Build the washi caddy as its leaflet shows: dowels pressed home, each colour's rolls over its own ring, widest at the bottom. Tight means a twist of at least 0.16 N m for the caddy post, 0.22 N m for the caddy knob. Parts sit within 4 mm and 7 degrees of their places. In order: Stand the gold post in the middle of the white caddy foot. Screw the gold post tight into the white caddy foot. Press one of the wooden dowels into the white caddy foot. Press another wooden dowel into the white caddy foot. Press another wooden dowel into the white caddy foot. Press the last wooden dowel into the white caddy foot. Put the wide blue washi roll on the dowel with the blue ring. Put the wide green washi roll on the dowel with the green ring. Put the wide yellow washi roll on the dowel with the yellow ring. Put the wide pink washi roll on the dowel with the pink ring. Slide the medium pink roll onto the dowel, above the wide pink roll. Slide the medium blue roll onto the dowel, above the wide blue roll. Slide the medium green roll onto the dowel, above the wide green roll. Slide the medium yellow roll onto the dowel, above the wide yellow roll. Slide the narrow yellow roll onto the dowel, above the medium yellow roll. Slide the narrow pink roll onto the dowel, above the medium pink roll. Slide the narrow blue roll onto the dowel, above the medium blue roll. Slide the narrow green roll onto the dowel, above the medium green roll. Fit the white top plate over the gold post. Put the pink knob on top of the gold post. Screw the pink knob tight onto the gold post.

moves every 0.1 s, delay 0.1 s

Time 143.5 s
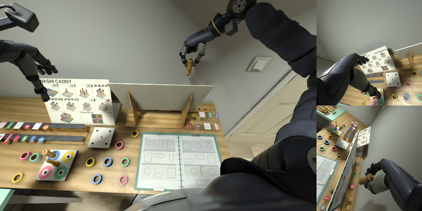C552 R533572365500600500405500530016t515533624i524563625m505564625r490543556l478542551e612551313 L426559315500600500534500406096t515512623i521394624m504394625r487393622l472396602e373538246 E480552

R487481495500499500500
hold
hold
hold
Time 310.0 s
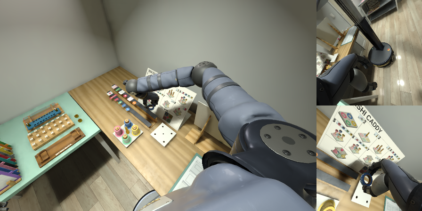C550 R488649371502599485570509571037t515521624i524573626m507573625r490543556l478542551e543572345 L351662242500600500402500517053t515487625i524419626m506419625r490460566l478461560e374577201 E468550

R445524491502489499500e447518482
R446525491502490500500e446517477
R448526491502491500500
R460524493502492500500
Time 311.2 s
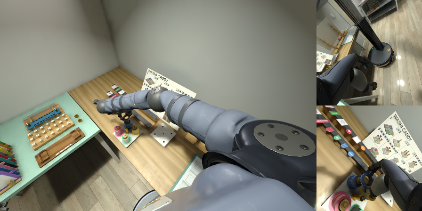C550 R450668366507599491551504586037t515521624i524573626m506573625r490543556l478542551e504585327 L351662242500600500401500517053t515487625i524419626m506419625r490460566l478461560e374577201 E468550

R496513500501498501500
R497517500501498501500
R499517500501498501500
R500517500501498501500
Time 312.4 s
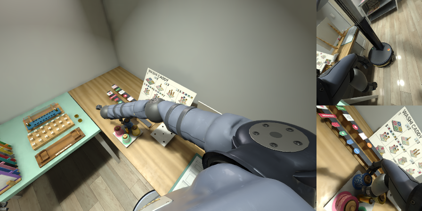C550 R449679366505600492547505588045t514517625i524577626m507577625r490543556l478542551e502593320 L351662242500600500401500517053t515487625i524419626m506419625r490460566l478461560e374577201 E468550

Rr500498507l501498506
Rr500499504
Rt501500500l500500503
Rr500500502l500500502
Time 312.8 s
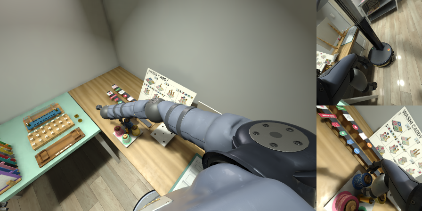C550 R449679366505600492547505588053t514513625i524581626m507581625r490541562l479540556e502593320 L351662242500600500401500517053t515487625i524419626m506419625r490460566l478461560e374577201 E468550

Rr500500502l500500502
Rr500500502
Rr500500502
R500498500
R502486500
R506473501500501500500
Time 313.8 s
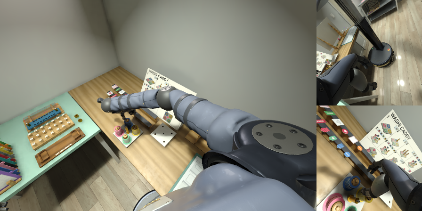C550 R457665367504599491553506585053t515513625i524581626m507581625r490541566l478540559e516587333 L351662242500600500401500517053t515487625i524419626m506419625r490460566l478461560e374577201 E468550

R556470503496511499500e555486520
R558474502496510499500e555487515
R559478500496509499500e555488510
R560481499496509499500e556488505
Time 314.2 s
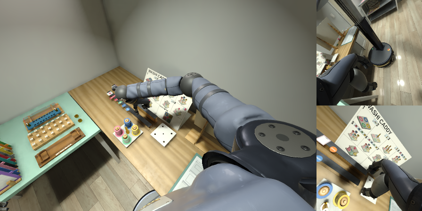C550 R481651368502599486566509575053t515513625i524581626m507581625r490540566l478540559e539579342 L351662242500600500401500517053t515487625i524419626m506419625r490460566l478461560e374577201 E468550

R561484499497508499500e555487501
R562485499497508499500e554486497
R563487499497509498500
R562489499497511499500
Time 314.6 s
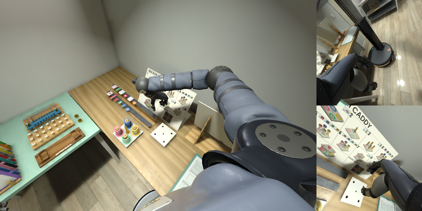C550 R510643367501598482576511564053t515513625i524581626m507581625r490540566l478540559e570572342 L351662242500600500401500517053t515487625i524419626m506419625r490460566l478461560e374577201 E468550

R562491500497513499500
R562493501498515499500
R560496502498517499500
R558499502498519499500
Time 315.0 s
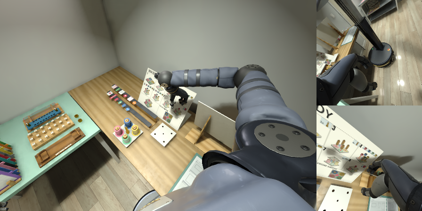C550 R534639367498598479586512550053t515513625i524581626m507581625r490540566l478540559e585569337 L351662242500600500401500517053t515487625i524419626m506419625r490460566l478461560e374577201 E468550

R558504501498520499500e530488482
R559509499499519500500
R557516494499516500500
R554523488499511500500
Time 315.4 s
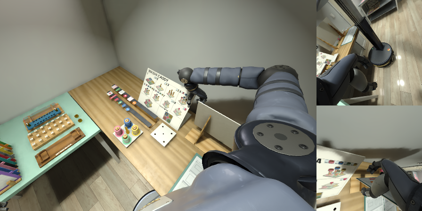C550 R563642367491597478597513519053t515513625i524581626m507581625r490540566l478540559e603563325 L351662242500600500401500517053t515487625i524419626m506419625r490460566l478461560e374577201 E468550

R551528483499506500500
R549531480499503500500
R546534477500501499500
R543536476500499498500
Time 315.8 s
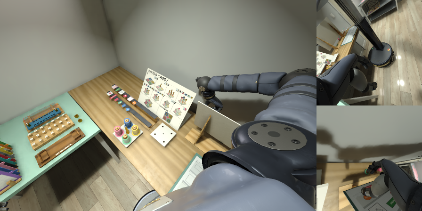C550 R582653361489597477598514511053t515513625i524581626m507581625r490540566l478540559e610561319 L351662242500600500401500517053t515487625i524419626m506419625r490460566l478461560e374577201 E468550

R540537475500499497500
R535537476500500497500
R526530482500501497500
R516521488500502498500
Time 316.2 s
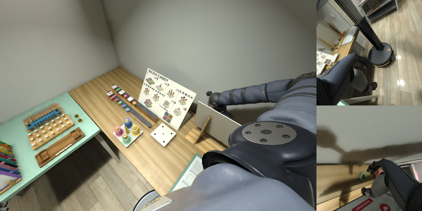C550 R600669350493597477599510511053t515513625i524581626m507581625r490540566l478540559e613561315 L351662242500600500401500517053t515487625i524419626m506419625r490460566l478461560e374577201 E468550

R507511494
hold
R500500500
hold
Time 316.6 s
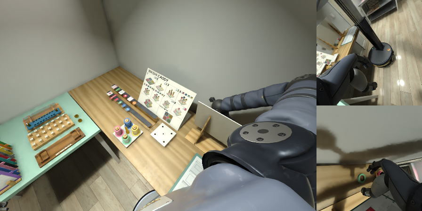C550 R605675347494597477599508510053t515513625i524581626m507581625r490540566l478540559e612563316 L351662242500600500401500517053t515487625i524419626m506419625r490460566l478461560e374577201 E468550

hold
hold
R504505496500502500500
R508510492500503499500
R510512490501504499500
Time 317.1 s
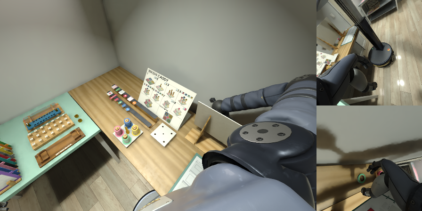C550 R606677346494597477599508508053t515513625i524581626m507581625r490540566l478540559e612563316 L351662242500600500401500517053t515487625i524419626m506419625r490460566l478461560e374577201 E468550

R510513490501504499500
R510515490501504499500
R509516491501505499500
R507517493500505499500
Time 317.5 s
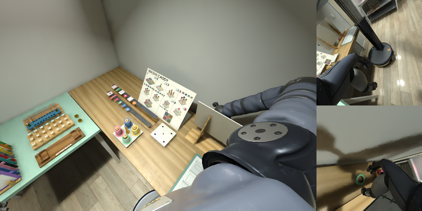C550 R610683342494598479600506502053t515513625i524581626m507581625r490540566l478540559e611566316 L351662242500600500401500517053t515487625i524419626m506419625r490460566l478461560e374577201 E468550

R505518495500504499500
R503519497501504499500e490513508
R501519498501504499500
R500518500501504498500t500505499i500498499m500497499r500500499
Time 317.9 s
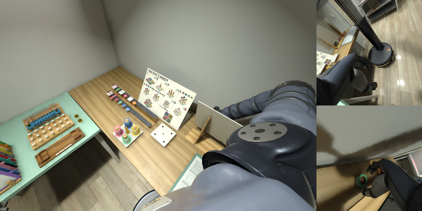C550 R612691340494598480600505495053t515513625i524581626m507581625r490540566l478540559e608571318 L351662242500600500402500517053t515487625i524419626m506419625r490460566l478461560e374577201 E468550

R500516499501504498500t500502500i500497500m500498500
R500509500t500504500m500498500
R500503500t500499500i500500501m500501500
Ri500501500m500499500
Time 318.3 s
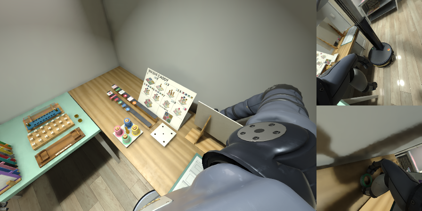C550 R612696340495598481600503491047t515516625i524578625m507579625r490540566l478540559e605576320 L351662242500600500401500517053t515487625i524419626m506419625r490460566l478461560e374577201 E468550

Rt500499500
Rt500504500i500495500m500496500
Rt500505500i500495500m500495500
Rt500505500
Rt500504500i500494500m500495500
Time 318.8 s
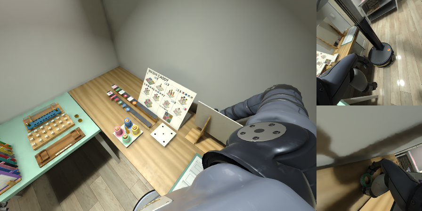C550 R612696340496598481600503491044t515518624i524577626m507576625r490540566l478540559e605576320 L351662242500600500401500517053t515487625i524419626m506419625r490460566l478461560e374577201 E468550

Rt500499500m499500500
Ri500494500
Ri500494500m500501500
Ri500493500
Rt500502500i500498499m501500500
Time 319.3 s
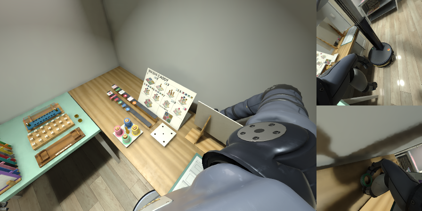C550 R613696340496598481600503491041t515517625i524572626m506575625r490540566l478540559e605576320 L351662242500600500402500517053t515487625i524419626m506419625r490460566l478461560e374577201 E468550

Rt500507499i500496499m500497499
Rt501512498i500495498m500495499r500500497l501500498
Rt501513498i499493499m500495499
Rt501511498r500500497l501501497
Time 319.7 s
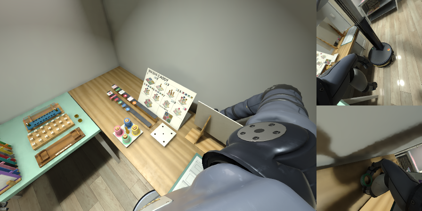C550 R612696340496598481600503491038t515520624i524572625m506573625r490540564l479540558e605576320 L351662242500600500402500517053t515487625i524419626m506419625r490460566l478461560e374577201 E468550

Ri499492499m500495499r500500497
Rr500500497l500500498
Rr500500497l500500498
R499501500
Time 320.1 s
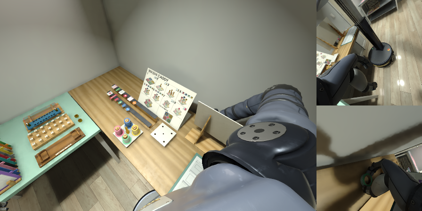C550 R612696340496598481600503491037t515520624i524572626m507573625r490540561l479540556e605576320 L351662242500600500401500517053t515487625i524419626m506419625r490460566l478461560e374577201 E468550

R499499500r500501497l500501498
R499491500499498502500
R500481501499495502500t501510499i499494499m500496499r500501498l500501498
R500475500499494502500t501508499i499495499m500497499r500501498l500501498
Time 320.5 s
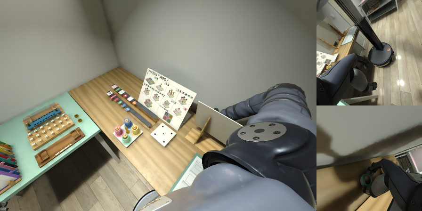C550 R612692340494598480600504494037t515520624i524571626m507572625r490541558l478541553e607573319 L351662242500600500401500517053t515487625i524419626m506419625r490460566l478461560e374577201 E468550

R498472501499493503500
R490467507499489505500r499501499
R481463513499485507500r499502500
R472460518500488507500
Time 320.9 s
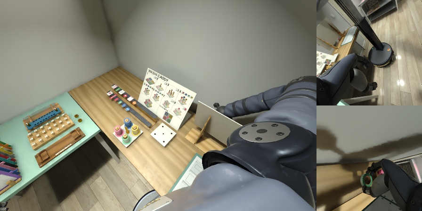C550 R608678343491597478599511510038t515519624i524571626m507572625r490542556l478542551e613562314 L351662242500600500401500517053t515487625i524419626m506419625r490460566l478461560e374577201 E468550

R466458520500493506500t501510498i500494498r500501500
R463458522500497505500t501511498i499493498m500496499
R460459524499499504500t501512498
R459460526
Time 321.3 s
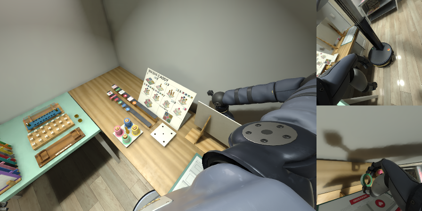C550 R594662351486596478597518517037t515519624i524571625m507572625r490543556l478542551e616557312 L351662242500600500401500517053t515487625i524419626m506419625r490460566l478461560e374577201 E468550

R457462527499500499500r500501499
R453465527500499497500
R449470525500497497500
R445477519501496497500e471510529
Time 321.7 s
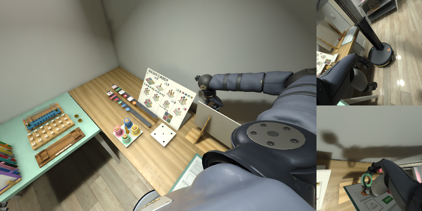C550 R574645362488597477597516519037t515519624i523571625m507572625r490543556l478542551e611560318 L351662242500600500402500517053t515487625i524419626m506419625r490460566l478461560e374577201 E468550

R443484513501495498500e467511529
R442490507502492500500t502510498i500494499e468511525
R442497501502490501500t502509499i500495499m499497499
R441501498502488502500t501508499
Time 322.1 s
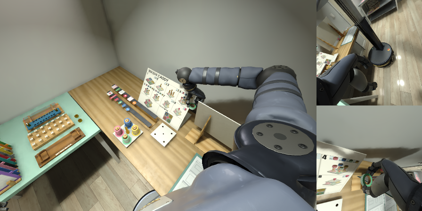C550 R547639367493597478594514531037t516519624i524571625m506572625r490543556l478542551e594566332 L351662242500600500401500517053t515487625i524419626m506419625r490460566l478461560e374577201 E468550

R440505495502486502500
R439508492502483500500
R438511490502480499500e454513517
R438514488503479498500e450511515
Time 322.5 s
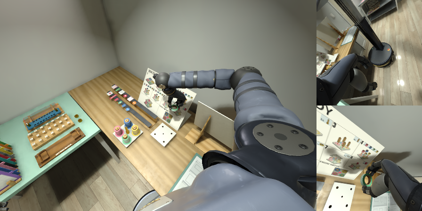C550 R520642364498598480583513554038t515519624i524571625m506572625r490543556l478542551e575573340 L351662242500600500402500517053t515487625i524419626m506419625r490460566l478461560e374577201 E468550

R439516486503479497500
R441518483503481497500
R442519481502484498500
R443519479502488498500t501511498i499494499
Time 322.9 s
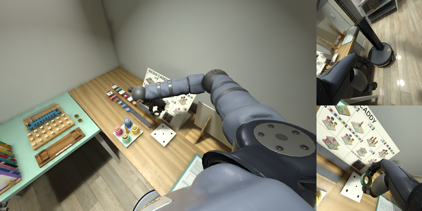C550 R498649358507598484567508574038t515519624i524571625m506572625r490543556l478542551e558578343 L351662242500600500402500517053t515487625i524419626m506419625r490460566l478461560e374577201 E468550

R444519478502490499500t501512498m500496499e444513493
R445519476502493499500e444512488
R445519475502496499500i499493499e444516481
R447521474502498500500e445516476
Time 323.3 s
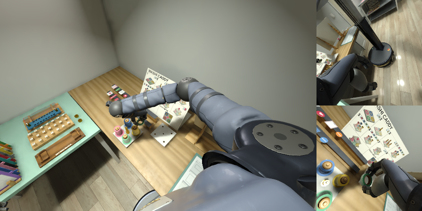C550 R470659347512599488556504583037t515520624i524571625m506572625r490543556l478542551e527586337 L351662242500600500401500517053t515487625i524419626m506419625r490460566l478461560e374577201 E468550

R450521475e448512473
R461519480501499500500e459511474
R474516486e472510478
R488510493
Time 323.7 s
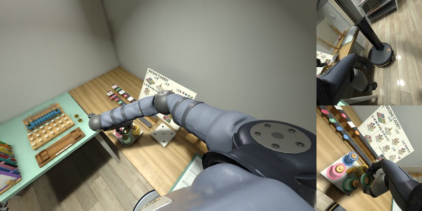C550 R454666339512599489555502584037t515519624i524571626m506572625r490543556l478542551e511590328 L351662242500600500402500517053t515487625i524419626m506419625r490460566l478461560e374576201 E468550

R497503498t500510498i499494499m501497499
Rt500509499i499495499
Rt500508499
hold
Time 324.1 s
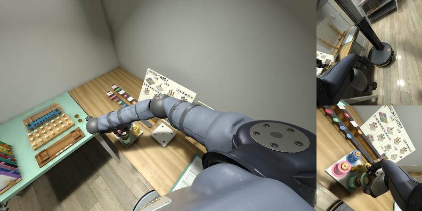C550 R451668338512599489555502584037t515519624i524571626m507572625r490543556l478542551e507592325 L351662242500600500401500517053t515487625i524419626m506419625r490460566l478461560e374577201 E468550

hold
R498507500500501500500
R497514501500502499500
R498517500500503499500
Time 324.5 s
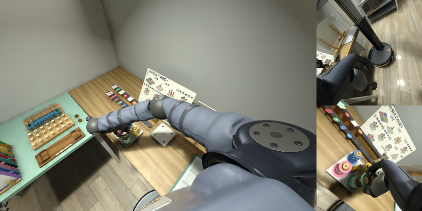C550 R451670338512599489556502583038t515519624i523571626m507572625r490543556l478542551e506592324 L351662242500600500402500517053t515487625i524419626m506419625r490460566l478461560e374577201 E468550

R499517500500503499500
R500516500500502499500
R500514500500502499500t501507499i500496499m500498499
R500509500500501499500t500502500i500499500m500499500
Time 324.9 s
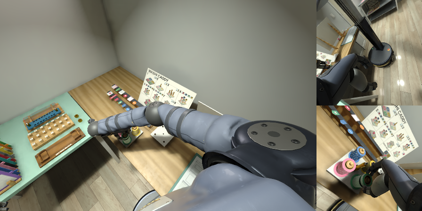C550 R451677338514598488559502581038t515519624i523571626m507572625r490543556l478542551e503596319 L351662242500600500402500517053t515487625i524419626m506419625r490460566l478461560e374577201 E468550

Rt500499500i500501500m500501500
Rt500498500i500502500m500502500
Rt500497500i500503500m500503500
Rt500496500i500504500m500504500
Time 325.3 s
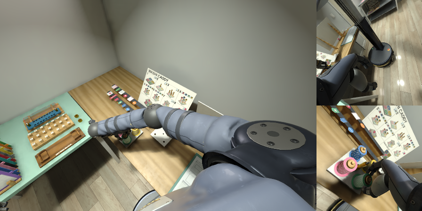C550 R450679338514598488559501580041t514517624i524573626m507574625r490543556l478542551e501597316 L351662242500600500401500517053t515487625i524419626m506419625r490460566l478461560e374577201 E468550

Rt500495500i500508500m500506500r500498503l501498503
Rr500499503l500499503
Rt501498500r500498507l501498505
Rr500499503l500499503
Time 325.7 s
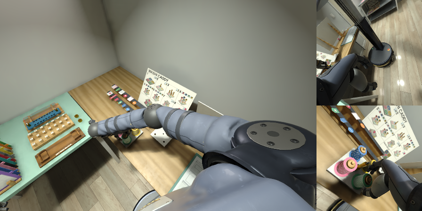C550 R450679338514598488559501580053t514513624i524581626m507580625r490542559l478540554e501597316 L351662242500600500401500517053t515487625i524419626m506419625r490460566l478461560e374577201 E468550

Rr500500502l500500502
Rr500500502l500500502
hold
Rm499500501
Rr500500502l500500502
R501498500
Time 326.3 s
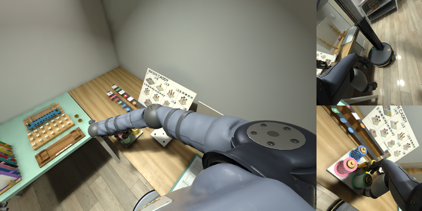C550 R450679338514598488559501580054t515512624i524581626m506581625r490541564l478540558e501597316 L351662242500600500401500517053t515487625i524419626m506419625r490460566l478461560e374577201 E468550

R502487501
R504473503500499500500r500499501l501499501
R511462510500495501500
R520457516501492502500r500499501
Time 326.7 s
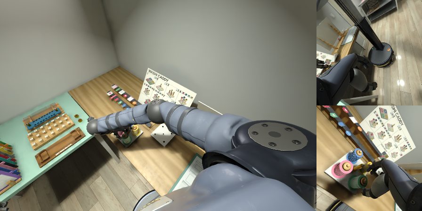C550 R452671339514598489558501581054t515512624i524581626m506580626r490541565l478539560e504595321 L351662242500600500401500517053t515487625i524419626m506419625r490460566l478461560e374577201 E468550

R529457522501492502500
R534460525501492502500
R537462526501492503500e548475529
R538463526502493503500e549473524
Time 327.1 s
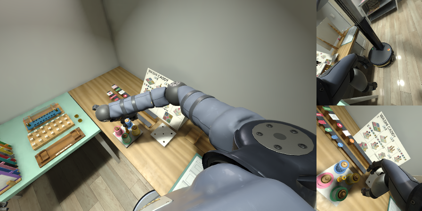C550 R464653349511599493547501588054t515512624i524581626m506580626r490540566l479539560e522586335 L351662242500600500401500517053t515487625i524419626m506419625r490460566l478461560e374577201 E468550

R538465527502494503500e549475518
R538465527502495503500e551476513
R539466527501495503500e552475509
R540467527501495503500
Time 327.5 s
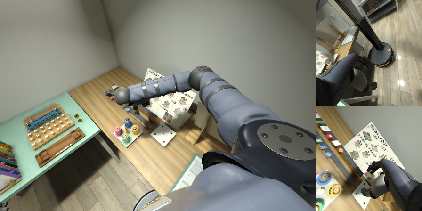C550 R483635362506600497538501593054t515512624i524581626m506580626r490540566l479539560e550572345 L351662242500600500401500517053t515487625i524419626m506419625r490460566l478461560e374577201 E468550

R538468526502495504500
R534471524502496504500
R525479517501497502500
R516487511500498501500
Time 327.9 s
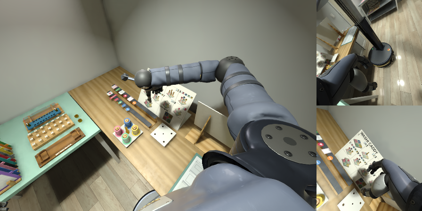C550 R497623372501600499532500595054t515512624i524581626m506580626r490540566l479539560e568565344 L351662242500600500401500517053t515487625i524419626m506419625r490460566l478461560e373577201 E468550

R510491508500499501500
R507493506
R504496503
hold
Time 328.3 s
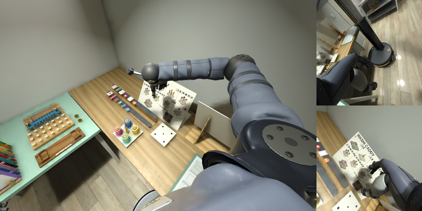C550 R501620375500600499531501595054t515512624i524581626m506580626r490540566l479539560e573563343 L351662242500600500401500517053t515487625i524419626m506419625r490460566l478461560e374577201 E468550

R501500500
hold
E503500
R500500500 E519500
E548500
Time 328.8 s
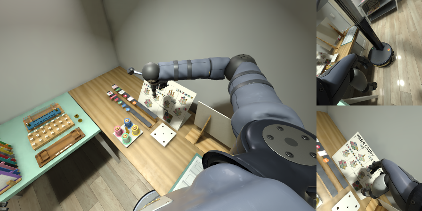C550 R501620375500600499531500595054t515512624i524581626m506580626r490540566l479539560e573563342 L351662242500600500402500517053t515487625i524419626m506419625r490460566l478461560e374577201 E468550

E581500
E608500
E621500
E617500
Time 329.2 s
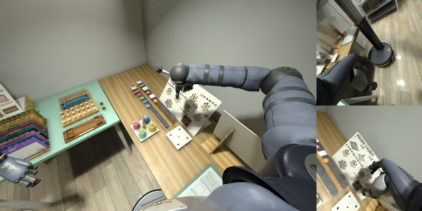C550 R552620366500600499563500578054t515512624i524581626m506580626r490540566l479539560e608563311 L365662294500600500414500551053t515487625i524419626m506419625r490460566l478461560e372577248 E488550

R500500500501500500500 E595500
E560500
hold
hold
